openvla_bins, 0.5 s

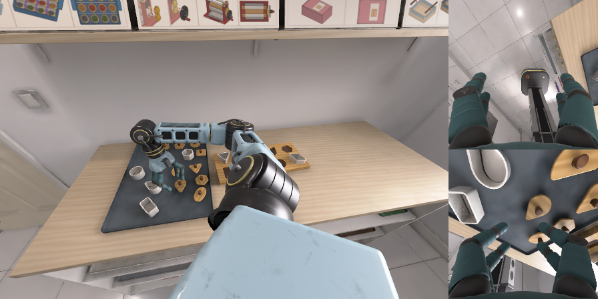R -203 126 591, 23 82 52, 59 -54 60, 46, tips 19 -31 130, 19 31 131, -19 31 131, -19 -31 131. L -528 262 105, 0 74 67, 34 -63 70, 112, tips 19 66 131, 19 -66 131, -19 -66 131, -19 66 131. Base. Head -70 42. Camera 578, 0 -74 -67

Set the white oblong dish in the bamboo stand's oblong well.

77 165 101 127 132 132 108 128 128 128 128 128 128 128 128 128 128 128 128 128 128 128 128 128 128 255 128 128 128 128 128 128 128 128 128 128 128 128 128 128 128 128 128
